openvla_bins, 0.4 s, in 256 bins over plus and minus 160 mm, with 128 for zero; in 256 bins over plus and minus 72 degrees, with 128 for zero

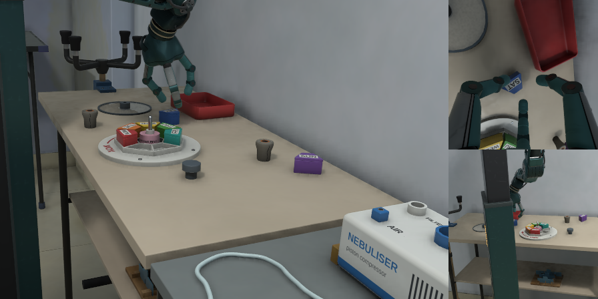R -115 -127 1234, 21 84 51, 93 -1 -37, 53, tips 0 -35 153, 30 17 153, -30 17 153. Base. Camera 338, 5 -95 -31

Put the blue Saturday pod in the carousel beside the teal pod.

126 147 133 128 127 128 74 128 135 128 124 125 128 132 125 128 128 128 128
